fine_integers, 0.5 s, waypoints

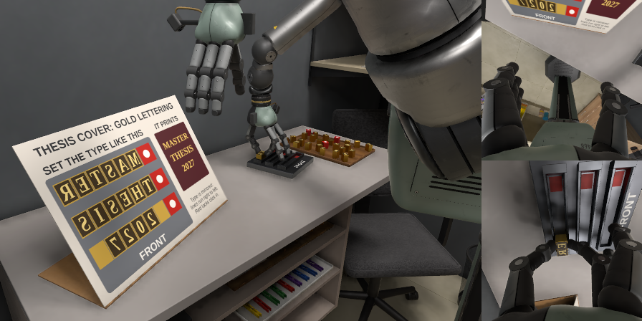R 485 -406 901, -7 1 -100, -98 18 7, 13, tips 0 -16 144, 23 78 144, 0 15 146, -23 79 145. L 408 51 1179, 0 0 -100, 0 -100 0, 126, tips 0 76 145, 23 -74 147, 0 -74 147, -23 -74 147. Base. Camera 147 613 1316, 35 -85 -39, -92 -38 1
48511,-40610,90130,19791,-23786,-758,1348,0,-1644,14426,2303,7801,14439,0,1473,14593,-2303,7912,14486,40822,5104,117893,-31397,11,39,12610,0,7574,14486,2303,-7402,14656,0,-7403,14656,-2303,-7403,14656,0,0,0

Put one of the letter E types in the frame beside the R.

48421,-40521,89864,19788,-23791,-753,1363,0,-1761,14433,2303,7765,14455,0,1579,14597,-2303,7875,14504,40806,5105,117894,-31408,10,23,12610,0,7574,14486,2303,-7402,14656,0,-7403,14656,-2303,-7403,14656,2,14,4
